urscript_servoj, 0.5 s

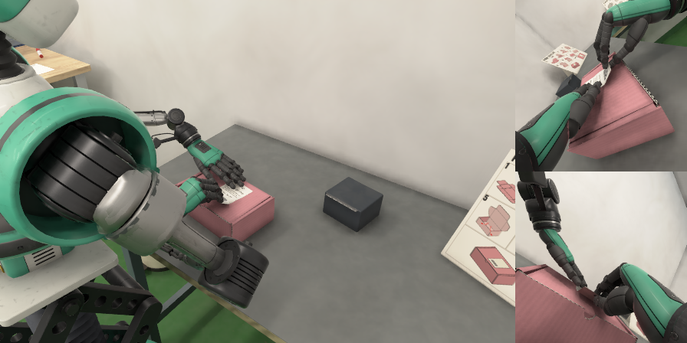R joints 38 24 -101 104 -61 -100 102, 396 -7 883, 83 -9 -54, 54 -5 84, 0, tips 15 41 124, 21 51 125, 4 52 126, -12 48 121, -27 49 110. L joints 39 38 -52 83 95 -56 -68, 473 88 824, 5 -20 -98, -10 97 -20, 32, tips 55 -104 74, 26 -145 95, 5 -156 98, -18 -146 96, -40 -123 85. Torso joints 315. Base. Camera -119 -643 1510, 61 56 -56, 68 -73 0
servoj([0.6583, 0.4168, -1.7573, 1.8182, -1.0704, -1.7441, 1.7864]) # right
rq_move(255) # right
set_thumb([0.015, 0.041, 0.124]) # right
set_index([0.021, 0.051, 0.125]) # right
set_middle([0.004, 0.052, 0.126]) # right
set_ring([-0.012, 0.048, 0.121]) # right
set_little([-0.027, 0.049, 0.110]) # right
servoj([0.6850, 0.6693, -0.9093, 1.4436, 1.6520, -0.9811, -1.1861]) # left
rq_move(171) # left
set_thumb([0.055, -0.104, 0.074]) # left
set_index([0.026, -0.145, 0.095]) # left
set_middle([0.005, -0.156, 0.098]) # left
set_ring([-0.018, -0.146, 0.096]) # left
set_little([-0.040, -0.123, 0.085]) # left
set_torso([0.315])
set_base([0.000, 0.000, 0.0000])

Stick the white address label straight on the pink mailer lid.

servoj([0.6577, 0.4222, -1.7564, 1.8437, -1.0742, -1.7540, 1.7687]) # right
rq_move(252) # right
set_thumb([0.015, 0.038, 0.124]) # right
set_index([0.021, 0.055, 0.125]) # right
set_middle([0.004, 0.055, 0.126]) # right
set_ring([-0.012, 0.052, 0.121]) # right
set_little([-0.027, 0.052, 0.110]) # right
servoj([0.6936, 0.6664, -0.9216, 1.4400, 1.6326, -0.9860, -1.1696]) # left
rq_move(182) # left
set_thumb([0.056, -0.104, 0.074]) # left
set_index([0.027, -0.142, 0.098]) # left
set_middle([0.005, -0.149, 0.107]) # left
set_ring([-0.018, -0.144, 0.098]) # left
